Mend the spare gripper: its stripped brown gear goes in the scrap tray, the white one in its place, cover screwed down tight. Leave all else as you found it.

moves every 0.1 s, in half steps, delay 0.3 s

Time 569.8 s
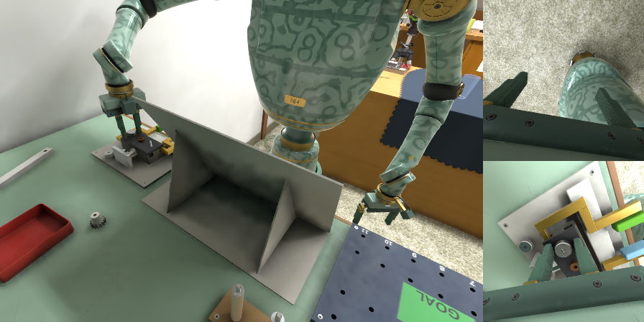C537 R427606415500600500583500555033e430526482 L628676392500600500400500495110e656565427

R500498500500612498500
R500498500500610500500
R500500500500610500500
R500500500498610500500
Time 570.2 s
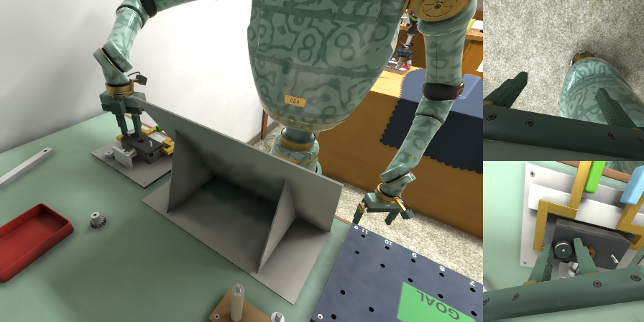C537 R427606415500600500597500475033e430525483 L628676392500600500400500495110e656565427

R500498500498610498500
R500498500500612498500
R500500500500612500500
R502500500500610500500
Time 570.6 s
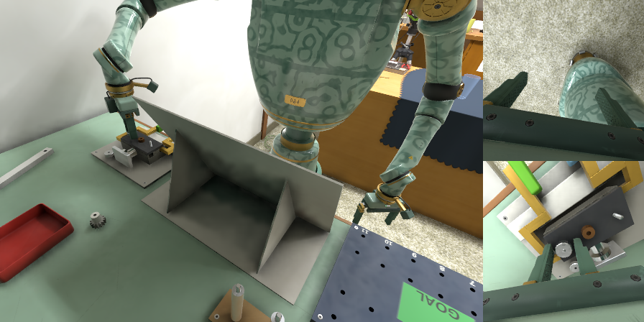C537 R427606415499600500547500412033e430525483 L628676392500600500400500495110e656565427

R502500500498602500500
R500498500498564500500
R500498500500524500500
hold
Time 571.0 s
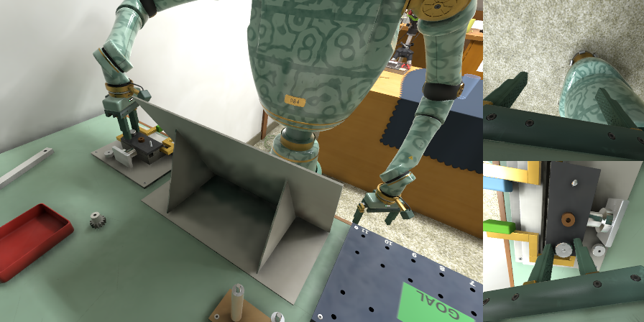C537 R427606415500600500466500406033e430525482 L628676392500600500400500495110e656565427

R500500500
hold
hold
R500500500
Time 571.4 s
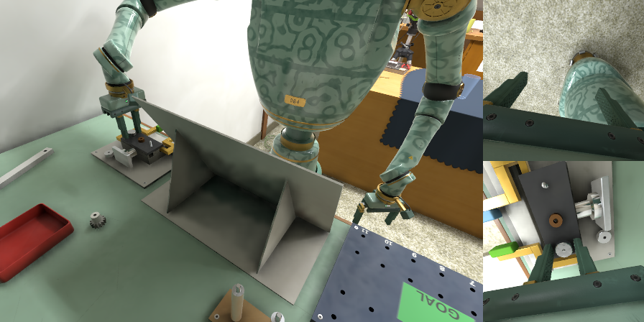C537 R427606415499600500441500420033e430525482 L628676392500600500400500495110e656565427

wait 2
R500500500500454500467
R500500500500406500500
R500500500500390500500
R500500502500390500500e498494498
R500500502500388502500
R500500500500388502500
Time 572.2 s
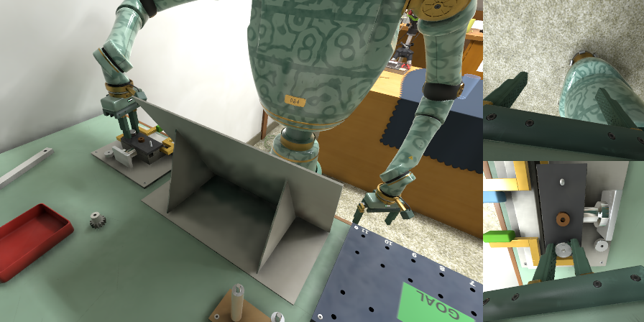C537 R427606415500600500471500404024e430526482 L628676392500600500400500495110e656565427

R500500500502390502500
R500500502502390502500
R500500502502390502500
R500500502502390502500
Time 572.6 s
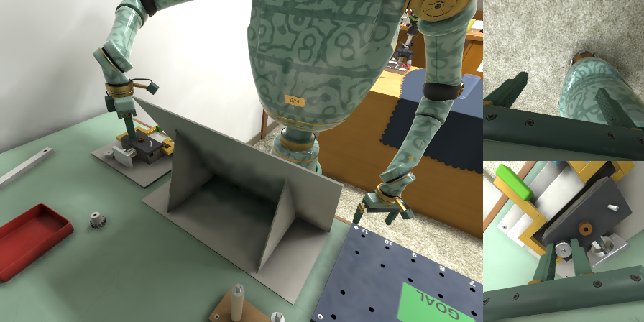C537 R427606415500600499560499420024e430525482 L628676392500600500400500495110e656565427

R500500502502388502500
R500500502500388502500
R500500500500390502500
R500500500500390502500
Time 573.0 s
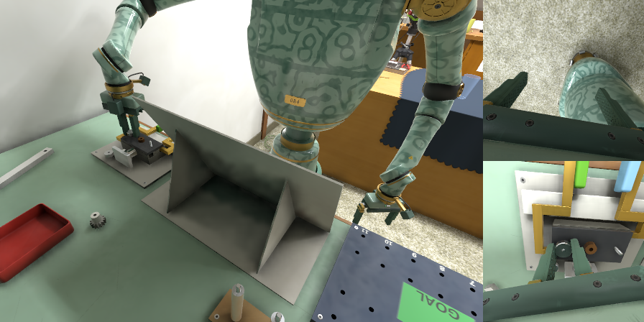C537 R427606415500600499598500480024e430525482 L628676392500600500400500495110e656565427

R500500500500388502500
R500500502500388502500
R500500502500390502500
R500498502500390502500
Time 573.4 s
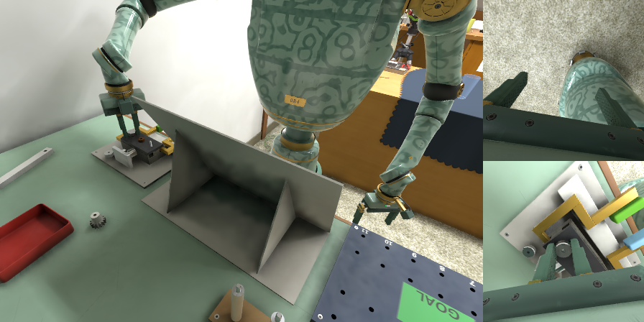C537 R427606415501600500581500559024e430525482 L628676392500600500400500495110e656565427

R500498500500388502500
R500498500500388502500
R500498500498390502500
R500498502498390502500
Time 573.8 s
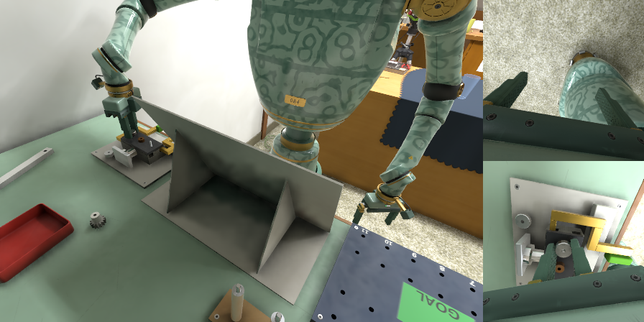C537 R427606415501600500500500600024e431526482 L628676392500600500400500495110e656565427

R500498502500388502500
R500498502500388500500
R500498500500390500500
R500498500500398502500
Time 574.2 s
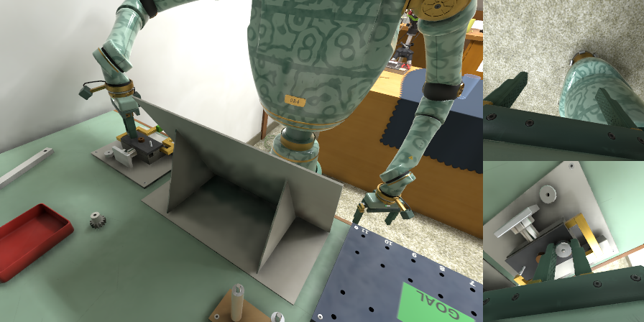C537 R427606415500600500434500575024e431526483 L628676392500600500400500495110e656565427

R500498502500436502500
R500498502500476502500
hold
hold
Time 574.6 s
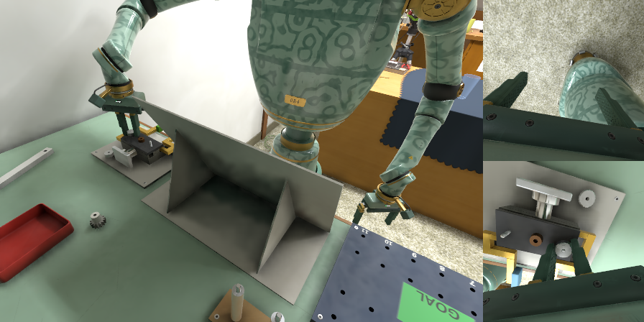C537 R427606415500600500400500503024e431526483 L628676392500600500400500495110e656565427

R500498500500546500510
R500498500500592500509
R502500500500610500500
R502500500500612500500
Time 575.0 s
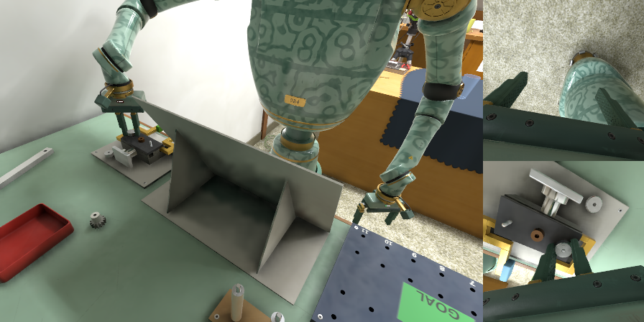C537 R427606415500600499400500492024e431526483 L628676392500600500400500495110e656565427

R500500500500612500500
R500500500500610500500
R500500500500610500500
R500498500500610498500
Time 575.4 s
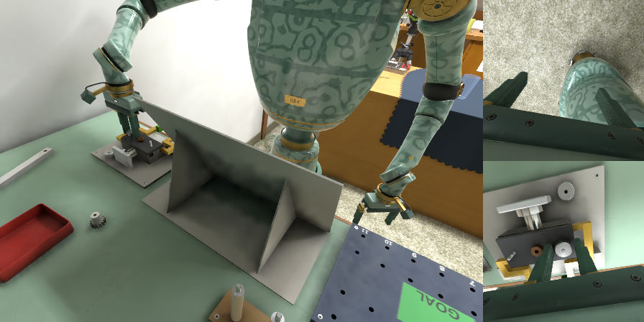C537 R427606415500600500422500563033e431526483 L628676392500600500400500495110e656565427

R500498500500610498500
R500500500500612500500e496492498
R500500500500612500500
R500498500500610500500
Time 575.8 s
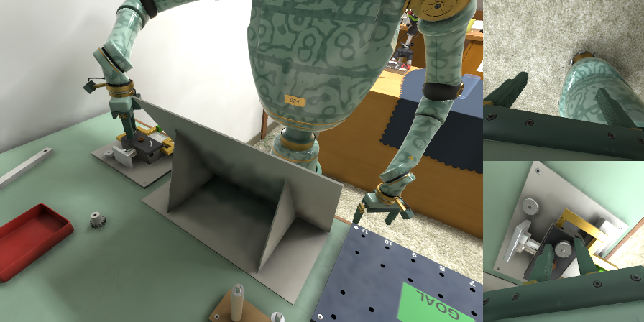C537 R427606415500600500494500600033e431526483 L628676392500600500400500495110e656565427

R500498502500610500500
R500500502498610500500
R500500500498610498500
R500500500500612498500
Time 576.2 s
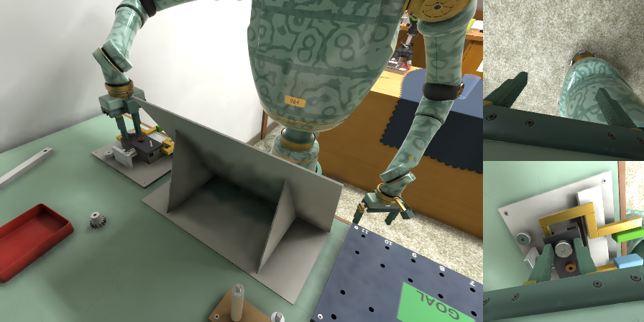C537 R427606415500600500570500571033e430525482 L628676392500600500400500495110e656565427

R500498500500612498500
R502498500500610500500
R500500500500610500500
R500500500500610498500
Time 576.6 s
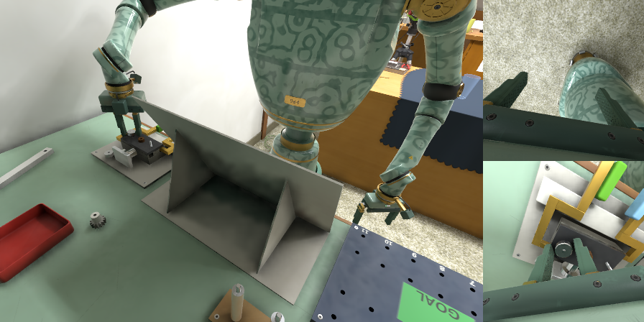C537 R427606415500600500600500496033e430525482 L628676392500600500400500495110e656565427

R500500500498610498500
R500498500498610500500
R502498500500612500500
R500500500500612498500
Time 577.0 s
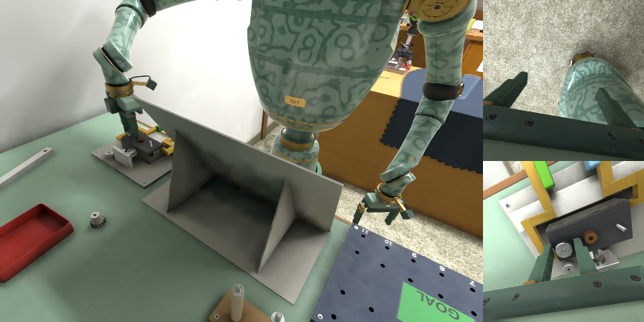C537 R427606415500600500564500424033e430525482 L628676392500600500400500495110e656565427

R500500500500610498500
R500500500500602500500
R502498500500564500500
R500498500500524500500
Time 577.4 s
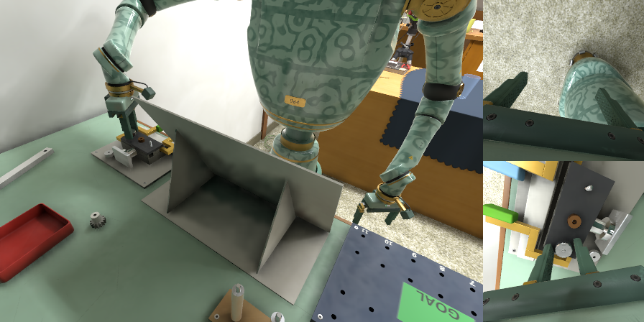C537 R427606415500600500486500401033e430525482 L628676392500600500400500495110e656565427

hold
R500500500
R502500500500490500467
R502500500500452500500
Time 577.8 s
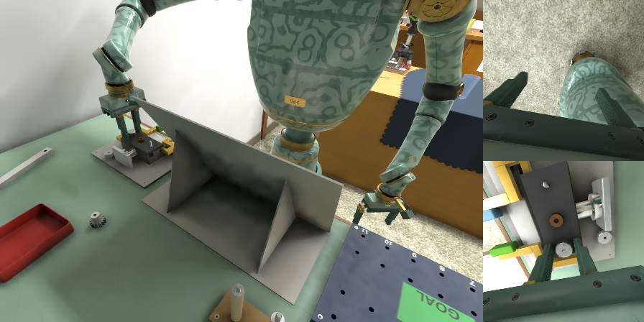C537 R427606415500600500441500420033e430525482 L628676392500600500400500495110e656565427

R500500502500412500500
R500498502500394502500
R500498502500390502500
R500498500500388500500
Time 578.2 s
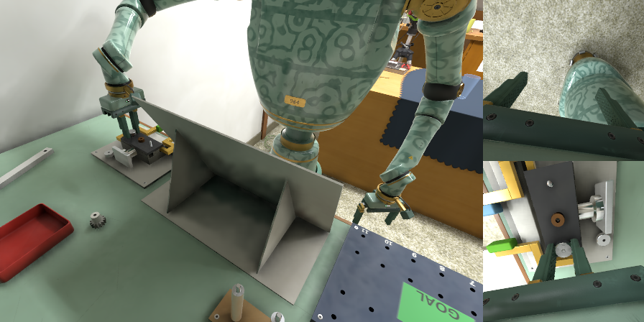C537 R427606415500600500453500412024e430525482 L628676392500600500400500495110e656565427

R500498500500390500500
R500498500500390502500
R500498500500390502500
R500498500500388500500
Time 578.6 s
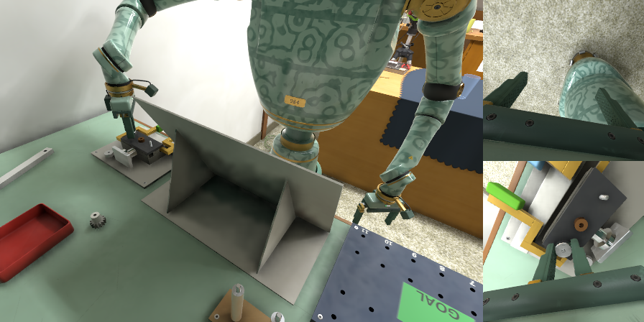C537 R427606415500600500542500409024e430525482 L628676392500600500400500495110e656565427

R500498502502388502500
R500498500500390502500
R500498500500390502500
R500498500500390502500
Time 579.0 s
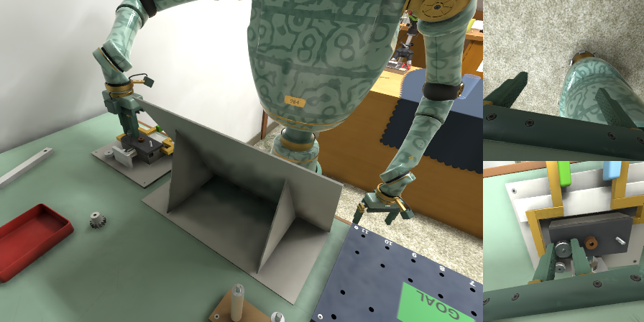C537 R427606415500600500595500470024e430525483 L628676392500600500400500495110e656565427

R500498502502390502500
R500498502500388502500
R500498500500388502500
R500498500500390502500
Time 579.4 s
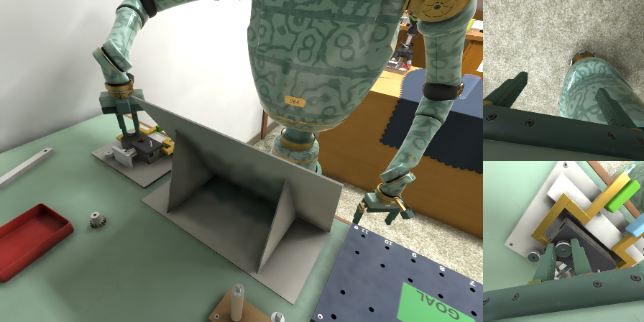C537 R427606415500600499591500541024e430526483 L628676392500600500400500495110e656565427

R500498500500390502500
R500498500500390502500e498492500
R500498500500390502500
R500498502500390502500
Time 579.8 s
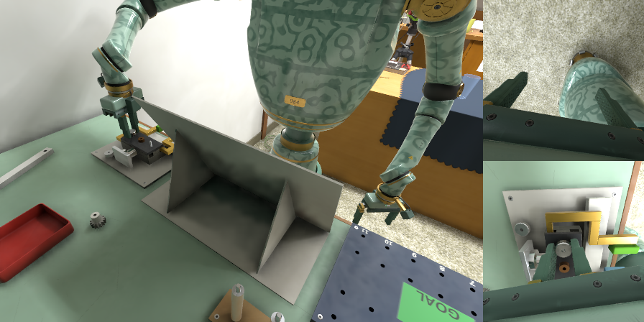C537 R427606415500600500531500595024e431526483 L628676392500600500400500495110e656565427

R500498502500388502500
R500498502500388500500
R500498502500390500500
R500498502500390502500
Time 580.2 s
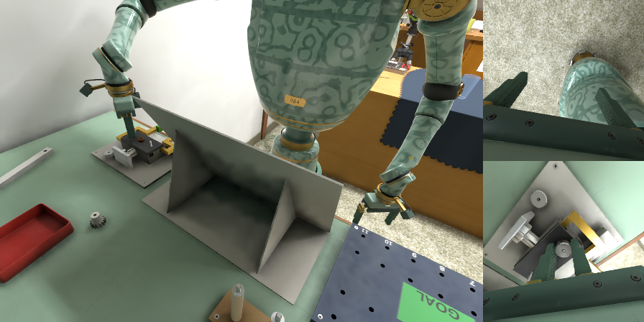C537 R427606415500600500451500587024e430525482 L628676392500600500400500495110e656565427

R500498502500396502500
R502494500500434500500
R502492500
hold
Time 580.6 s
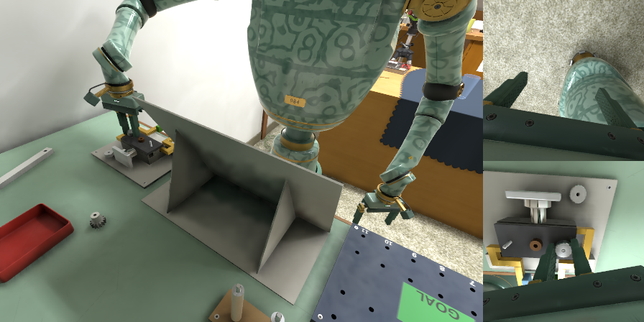C537 R427606415500600500402500522024e430525483 L628676392500600500400500495110e656565427

hold
hold
R500484500500514500500
R498470500500528500500
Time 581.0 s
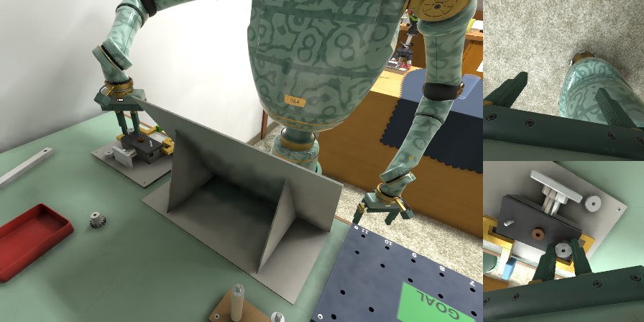C537 R427605415500600500400500493024e430525483 L628676392500600500400500495110e656565427

R494470500500536500500
R488480497500542500500
R474490492500558500500
R463496487500574498500
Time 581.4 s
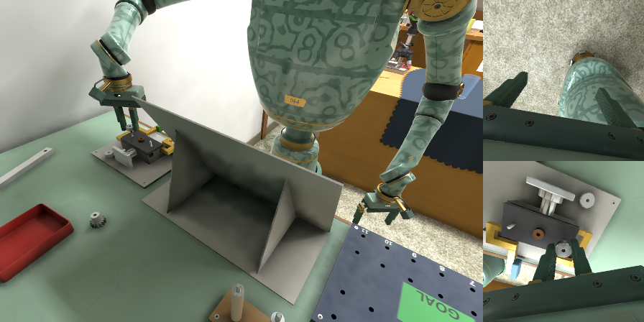C537 R427601415500600500400500507024e430523484 L628676392500600500400500495110e656565427

R453498485500588500500
R447500484500600500500
R445500484500604500500
R449500484500602500500
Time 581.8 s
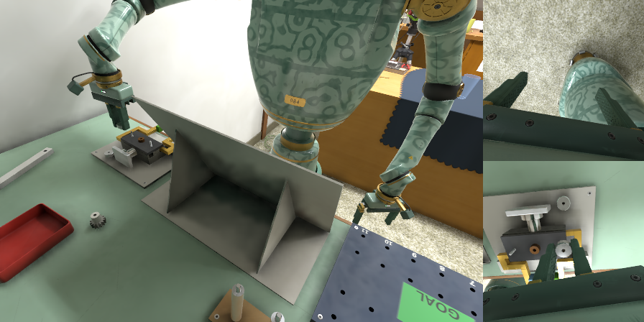C537 R420599413501600500415501552024e430523482 L628676392500600500400500495110e656565427

R457500487500588502500
R467504490500572502500
R478514492500564500500
R486526497500560500500
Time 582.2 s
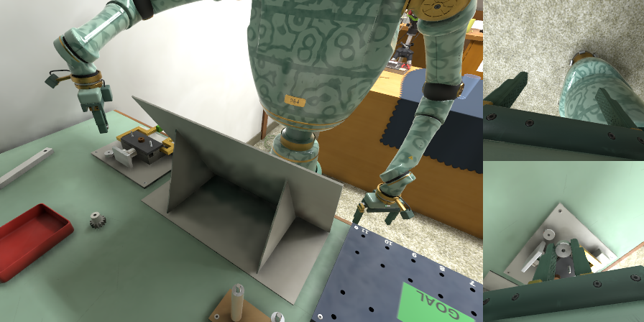C537 R409599410501600500474500597024e429526477 L628676392500600500400500495110e656565427

R492544499500564500500
R498554500500568500500
R502550500500556502500
R500540500500538502500
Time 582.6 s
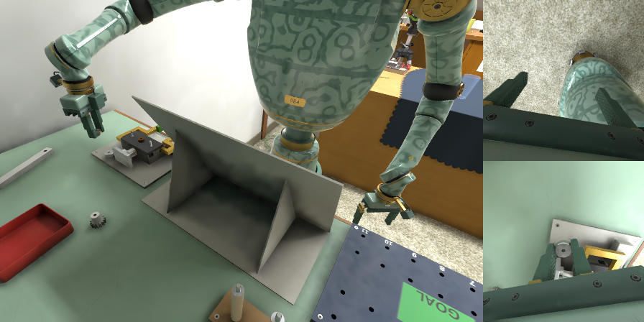C537 R404604408500600500523500597024e430529473 L628676392500600500400500495110e656565427

R500534502500520500500
R500526502
R502514500
hold
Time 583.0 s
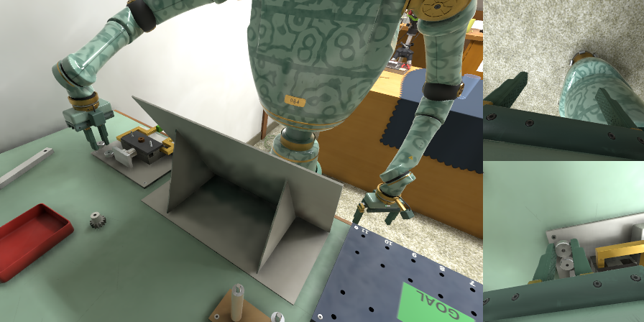C537 R404614408500600500557500582024e431534470 L628676392500600500400500495110e656565427

R500500500
hold
hold
R500498500500500500540
R500494500500500500540
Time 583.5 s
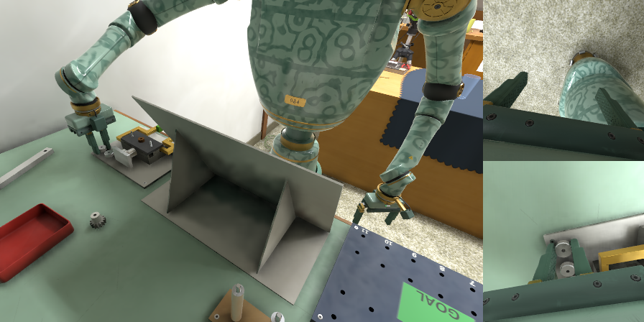C537 R404617408500600500557500582024e432535469 L628676392500600500400500495110e656565427

R500476500500500500521
R502456500
R506436500
R516428503
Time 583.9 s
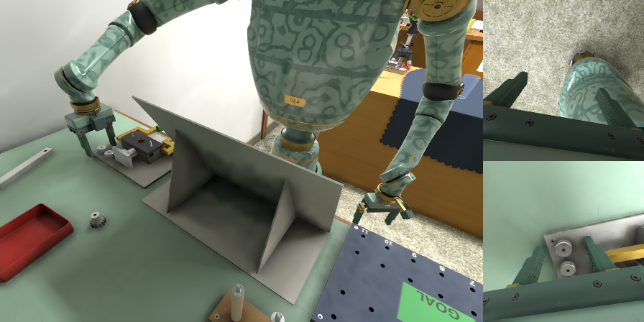C537 R404616408500600500557500582065e432535470 L628676392500600500400500495110e656565427

R538442507
R561462510
R585482514
R597494517
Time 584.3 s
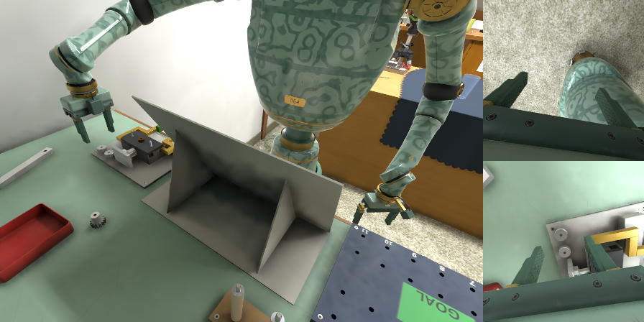C537 R408601409499600500557500582066e430527475 L628676392500600500400500495110e656565427

R585500514
R559502510
R532502506
hold
